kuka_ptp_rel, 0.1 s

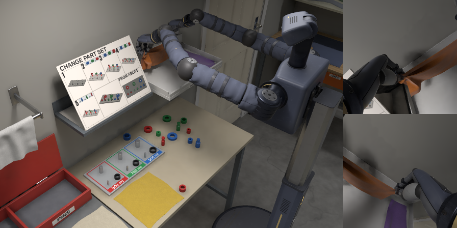R joints 87 13 -61 58 38 -74 41, 774 -97 535, 23 -2 -97, 97 -3 23, 0, tips 15 41 124, 22 49 125, 3 46 125, -12 47 122, -28 49 109. L joints 104 19 -100 57 72 -52 43, 783 114 529, 23 -1 -97, -97 8 -23, 0, tips 13 -43 125, 22 -52 126, 2 -52 126, -12 -47 122, -28 -49 109. Torso joints 899. Base. Camera -308 1377 1431, 46 -64 -62, -79 -61 4

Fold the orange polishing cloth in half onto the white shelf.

R: PTP_REL {A1 0.01, A2 0.13, A3 0.16, A4 0.37, A5 0.32, A6 -0.53, A7 0.01}
R: GRIP(0.2)
L: PTP_REL {A1 0.04, A2 0.29, A3 0.15, A4 0.40, A5 0.25, A6 -0.29, A7 -0.05}
